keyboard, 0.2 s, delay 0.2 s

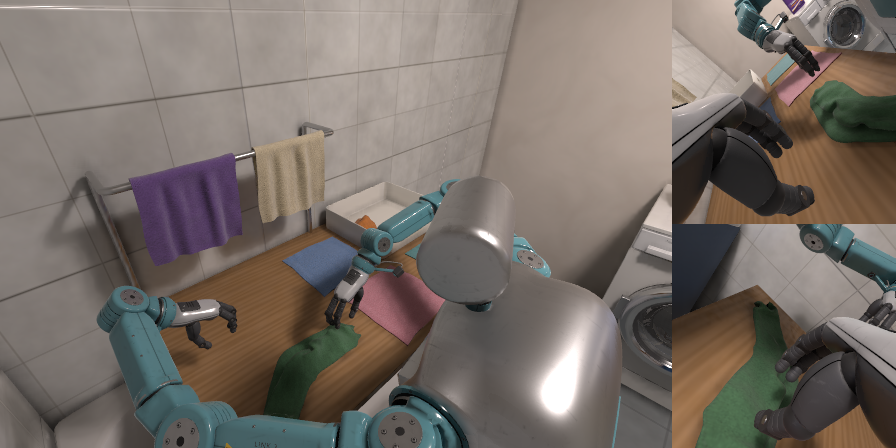R 14 672 632, -14 98 -15, -69 -20 -69, 46, tips 15 16 124, 21 77 126, 4 77 125. L -279 619 534, 19 97 15, -76 24 -60, 46, tips 15 -16 124, 21 -77 125, 4 -77 125. Base. Camera 762, -1 51 86, 100 1 0

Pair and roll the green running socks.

R> d21 f6 w20 e3 l1
